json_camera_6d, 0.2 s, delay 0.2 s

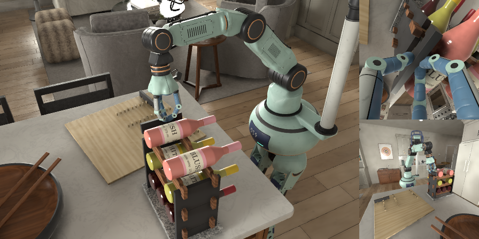R -41 -5 1081, 10 91 40, 45 32 -83, 5, tips 0 -17 146, 5 5 142, -5 5 142. Base. Camera 954, -2 -80 -60
{"arm": {"position": [-0.041, -0.005, 1.081], "rotation": [0.885, -0.266, 0.381, 0.454, 0.317, -0.833], "gripper": 0.005, "thumb": [0.000, -0.017, 0.146], "index": [0.005, 0.005, 0.142], "middle": [-0.005, 0.005, 0.142]}, "base": [0.000, 0.000, 0.000]}

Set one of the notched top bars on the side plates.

{"arm": {"position": [-0.040, -0.001, 1.084], "rotation": [0.885, -0.266, 0.381, 0.454, 0.318, -0.832], "gripper": 0.026, "thumb": [0.000, 0.013, 0.126], "index": [-0.021, -0.012, 0.117], "middle": [0.022, -0.013, 0.116]}, "base": [0.000, 0.000, 0.000]}
